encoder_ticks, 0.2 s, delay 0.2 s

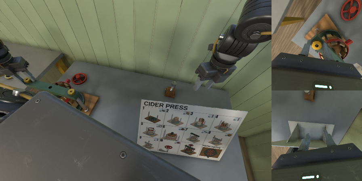R joints 116 9 -111 100 -69 22 141, 504 -77 291, 0 0 -100, 62 -78 0, 46. L joints 40 117 -65 104 -64 15 130, 188 705 230, 0 0 -100, 70 -71 0, 39. Torso joints 737. Base. Camera 114 34 682, 50 27 -82, 47 -88 0
3365,2154,784,3186,1258,2301,3656,46,2499,3379,1310,3228,1318,2214,3522,39,737,0,0,2048

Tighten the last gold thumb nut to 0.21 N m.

3365,2154,784,3185,1258,2301,3655,46,2498,3379,1313,3229,1317,2214,3524,34,737,0,0,2048
